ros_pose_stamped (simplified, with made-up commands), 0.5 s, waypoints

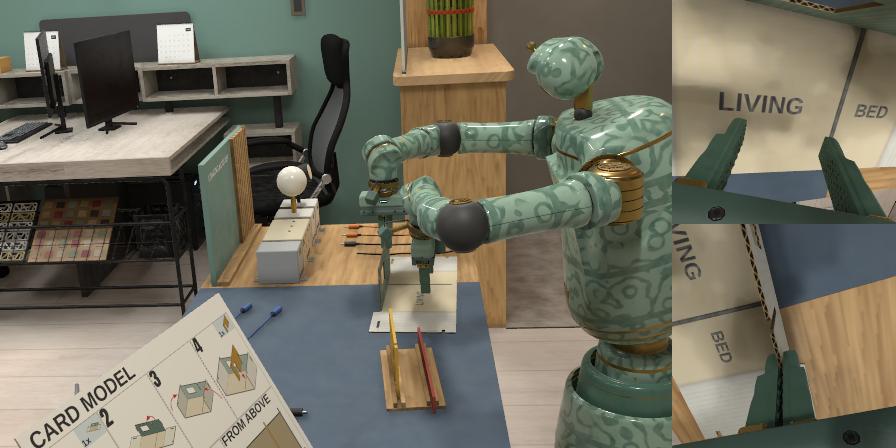R 563 -66 93, 0 1 -100, 100 -3 0, 2. L 469 46 48, -2 -26 -96, -9 -96 26, 62. Base. Camera 439 1790 740, 12 -94 -30, -99 -11 -6
right_pose: {position: {x: 0.5626, y: -0.0661, z: 0.0928}, orientation: {x: -0.719, y: -0.695, z: 0.000, w: 0.003}}
right_gripper: {position: 0.0019}
left_pose: {position: {x: 0.4691, y: 0.0463, z: 0.0475}, orientation: {x: 0.990, y: -0.047, z: -0.006, w: 0.132}}
left_gripper: {position: 0.0625}
base: {forward: 0.0000, left: 0.0000, turn_left: 0.000}

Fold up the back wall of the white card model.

right_pose: {position: {x: 0.5626, y: -0.0661, z: 0.0908}, orientation: {x: -0.719, y: -0.695, z: -0.003, w: 0.000}}
right_gripper: {position: 0.0000}
left_pose: {position: {x: 0.5229, y: 0.1527, z: 0.0425}, orientation: {x: 0.999, y: -0.017, z: 0.003, w: 0.051}}
left_gripper: {position: 0.1062}
base: {forward: 0.0000, left: 0.0001, turn_left: 0.000}
